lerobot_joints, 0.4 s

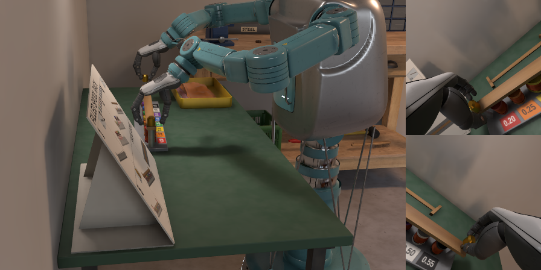R joints 83 59 -81 120 34 -75 77, 560 -267 111, 16 -3 -99, 97 -17 16, 14, tips 15 30 124, 21 60 126, 4 59 125. L joints 86 39 -85 110 36 -80 79, 575 154 89, 8 1 -100, -99 -9 -8, 47, tips 15 -17 125, 21 -79 125, 4 -78 126. Torso joints 231. Base. Camera 691 1512 535, -18 -92 -34, -98 18 3
{"right_j1.pos": 83.4, "right_j2.pos": 59.1, "right_j3.pos": -81.1, "right_j4.pos": 119.7, "right_j5.pos": 34.3, "right_j6.pos": -75.0, "right_j7.pos": 76.6, "right_grip.pos": 15, "right_thumb_x.pos": 14.6, "right_thumb_y.pos": 30.4, "right_thumb_z.pos": 124.2, "right_index_x.pos": 20.6, "right_index_y.pos": 59.9, "right_index_z.pos": 125.6, "right_middle_x.pos": 3.9, "right_middle_y.pos": 59.1, "right_middle_z.pos": 125.4, "left_j1.pos": 85.9, "left_j2.pos": 39.4, "left_j3.pos": -85.3, "left_j4.pos": 109.9, "left_j5.pos": 36.3, "left_j6.pos": -79.9, "left_j7.pos": 79.2, "left_grip.pos": 49, "left_thumb_x.pos": 15.1, "left_thumb_y.pos": -16.8, "left_thumb_z.pos": 124.6, "left_index_x.pos": 21.1, "left_index_y.pos": -79.3, "left_index_z.pos": 125.3, "left_middle_x.pos": 3.6, "left_middle_y.pos": -77.9, "left_middle_z.pos": 125.6, "t1.pos": 230.5, "forward.pos": 0.0, "left.pos": 0.0, "turn_left.pos": 0.0}

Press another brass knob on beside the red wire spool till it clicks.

{"right_j1.pos": 83.5, "right_j2.pos": 59.1, "right_j3.pos": -81.1, "right_j4.pos": 119.7, "right_j5.pos": 34.3, "right_j6.pos": -75.0, "right_j7.pos": 76.6, "right_grip.pos": 0, "right_thumb_x.pos": 16.2, "right_thumb_y.pos": 46.2, "right_thumb_z.pos": 119.3, "right_index_x.pos": 20.9, "right_index_y.pos": 49.0, "right_index_z.pos": 121.8, "right_middle_x.pos": 4.3, "right_middle_y.pos": 54.5, "right_middle_z.pos": 123.5, "left_j1.pos": 86.5, "left_j2.pos": 40.0, "left_j3.pos": -84.8, "left_j4.pos": 110.3, "left_j5.pos": 37.1, "left_j6.pos": -80.0, "left_j7.pos": 78.6, "left_grip.pos": 49, "left_thumb_x.pos": 14.9, "left_thumb_y.pos": -15.6, "left_thumb_z.pos": 124.7, "left_index_x.pos": 20.9, "left_index_y.pos": -77.5, "left_index_z.pos": 125.0, "left_middle_x.pos": 4.6, "left_middle_y.pos": -78.2, "left_middle_z.pos": 125.6, "t1.pos": 230.6, "forward.pos": -0.2, "left.pos": -0.2, "turn_left.pos": 0.0}
